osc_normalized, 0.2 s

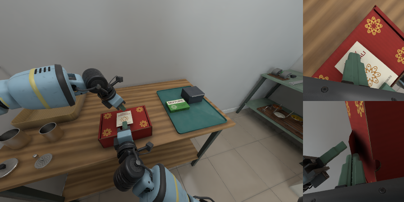R 505 91 110, 97 20 -17, -17 -3 -99, 0. L 596 108 128, 25 -28 -93, -75 -66 0, 0. Base. Camera 206 -8 499, 76 -7 -65, -9 -100 0

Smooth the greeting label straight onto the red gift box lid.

[0.002, 0.001, -0.023, 0.000, 0.000, 0.000, 1.00, 0.004, -0.013, -0.078, 0.000, 0.000, 0.000, 1.00, 0.000, 0.000, 0.000]
